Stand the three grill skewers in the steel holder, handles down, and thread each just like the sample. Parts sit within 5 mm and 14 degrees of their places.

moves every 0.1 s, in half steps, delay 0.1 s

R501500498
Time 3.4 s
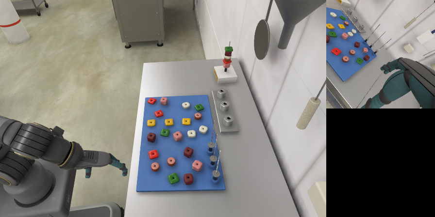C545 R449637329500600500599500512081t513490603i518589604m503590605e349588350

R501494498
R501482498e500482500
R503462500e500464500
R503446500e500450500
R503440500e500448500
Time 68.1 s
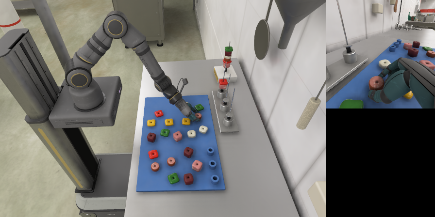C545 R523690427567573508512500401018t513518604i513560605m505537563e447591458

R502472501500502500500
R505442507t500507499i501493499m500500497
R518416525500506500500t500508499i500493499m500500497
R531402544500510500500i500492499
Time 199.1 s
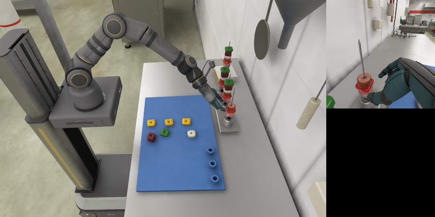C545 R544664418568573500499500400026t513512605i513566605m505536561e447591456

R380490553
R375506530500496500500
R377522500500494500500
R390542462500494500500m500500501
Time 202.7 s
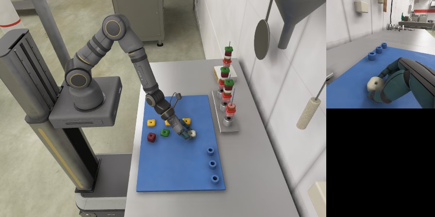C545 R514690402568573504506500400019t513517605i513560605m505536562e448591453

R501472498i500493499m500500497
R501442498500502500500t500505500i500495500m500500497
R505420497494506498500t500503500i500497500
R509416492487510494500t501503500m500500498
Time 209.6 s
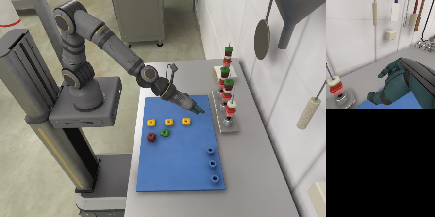C545 R517646396558573535552500414024t513514604i513565605m505536562e418572434

R390562472502456501500
R392570476502460501500
R395572482501460498500
R396576483501462498500
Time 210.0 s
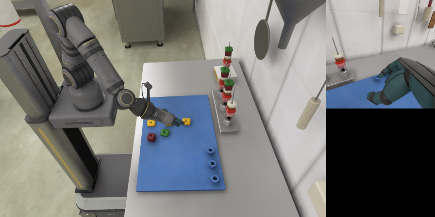C545 R497657392547573549572500430024t513514604i513565605m505536562e415572430

R398576484500462500500
R399578486502464501500
R404574487502464501500
R417566490502470501500
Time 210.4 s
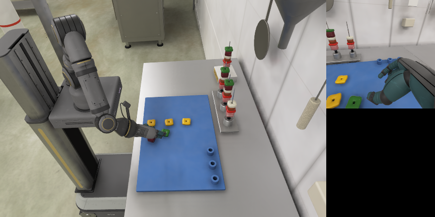C545 R479670389535573558586500448024t513514604i513565605m505536562e418576420

R434550491500476500500
R461530496500486500500
hold
hold
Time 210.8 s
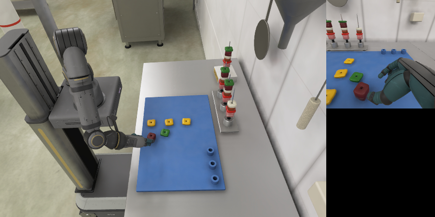C545 R467679388528573563592500460024t513514604i513565605m505536562e420582410

R501500498
hold
R503502503
R510510519499500502500
R517522535
R521534544
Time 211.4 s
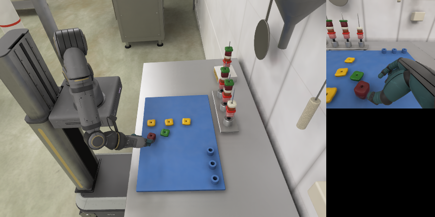C545 R468679389527573563592500460024t513514604i513565605m505536562e421582410

R518540541
R514540530
R510536522
R507524511
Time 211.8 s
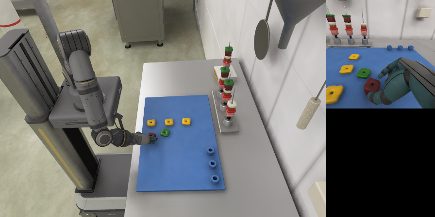C545 R471686396527573563592500461024t513514604i513565605m505536562e423584409

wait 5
R502498501
hold
hold
hold
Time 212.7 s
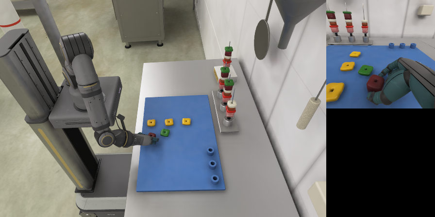C545 R472689397527573562592500461024t513514604i513565605m505536562e424585408

Rt500503500i500497500
Rt500505500i500495500
hold
Rt500504500i500495500
Rt500504500i500495500
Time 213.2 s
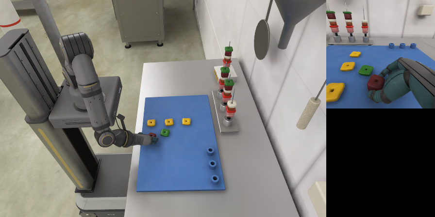C545 R472689398527573562592500461018t513518604i513561605m505536562e424585408

Rt500501500i500498500
Rt500505499i500495499m500500499
Rt500508498i501492498m500500497
R503494500i501493498
R507468498500502500500t500509498i501491498m500500497
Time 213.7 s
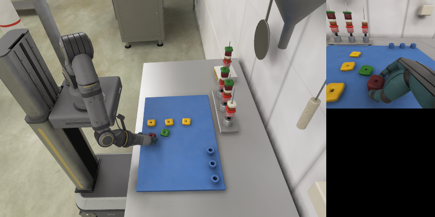C545 R472689398527573562592500461016t513519604i513559605m505536561e424585408

R519440496500506500500m500500497
R550424487500518500500
R581422482502528501500m500500497
R604426476500536500500
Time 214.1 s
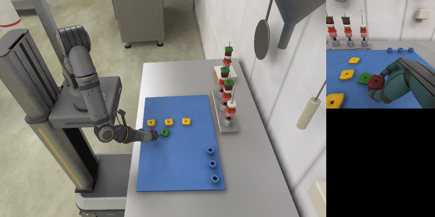C545 R475681397529573561590500457016t513519604i513558605m506536557e422581413

R611428474500540500500
R614428473500542500500m500500498
R614428476500542500500
R616428483500544500500
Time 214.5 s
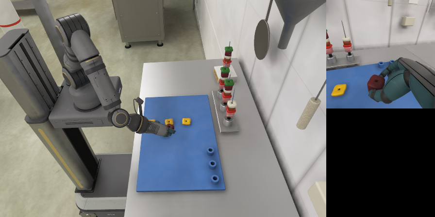C545 R494668392542574553578501438016t513519604i513558605m506536555e421576422

R617428489498546499500m500501498
R616426499498548499500
R611426508498548499500
R608428521500548500500e514504509
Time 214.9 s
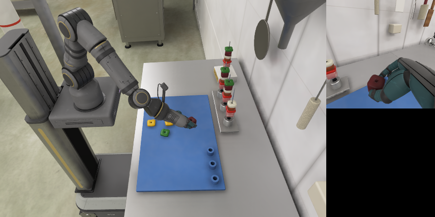C545 R515655389554574540559501419016t513519604i513558605m506537553e422575428

R602430534500548500500e517508496
R593432547500550500500e526512501
R583432563498550499500
R571438586498548499500
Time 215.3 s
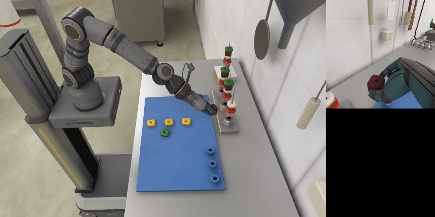C545 R533643394564574523533501406016t513519604i513558605m506537553e425576428

R558446602500546500500
R538460600500538500500
R524472583500530500500
R510484550
